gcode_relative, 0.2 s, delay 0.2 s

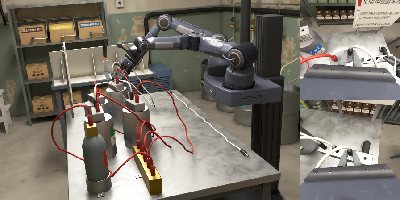R 710 -268 894, 63 33 -70, 47 -88 0, 15. L 684 -27 1038, 71 -2 -70, -3 -100 0, 15. Base. Camera 655 1707 1447, -8 -95 -31, -99 11 -7

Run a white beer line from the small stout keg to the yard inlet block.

T1 G91 G1 X0.3 Y-0.1 Z-0.5 A0.0 B0.0 C0.0 S0.4
T2 G91 G1 X0.1 Y0.4 Z-0.7 A0.0 B0.0 C0.0 S0.4
